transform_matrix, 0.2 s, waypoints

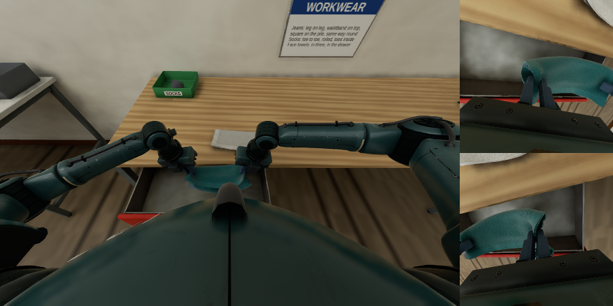R 406 -54 889, 8 22 -97, 1 -98 -22, 7. L 402 145 891, 6 -23 -97, -3 -97 23, 13. Base. Head 0 52. Camera 104 0 1384, 62 0 -79, 0 -100 0
right matrix: 0.997 0.011 0.077 0.406 -0.006 -0.976 0.217 -0.054 0.078 -0.217 -0.973 0.889; gripper: 0.007
left matrix: 0.998 -0.028 0.063 0.402 -0.012 -0.972 -0.234 0.145 0.068 0.232 -0.970 0.891; gripper: 0.013
base: 0.000 0.000 0.000
head: -0.001 0.908

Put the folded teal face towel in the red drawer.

right matrix: 0.998 0.014 0.065 0.407 -0.001 -0.976 0.218 -0.054 0.066 -0.217 -0.974 0.854; gripper: 0.005
left matrix: 0.998 -0.025 0.057 0.403 -0.011 -0.972 -0.233 0.144 0.061 0.232 -0.971 0.856; gripper: 0.006
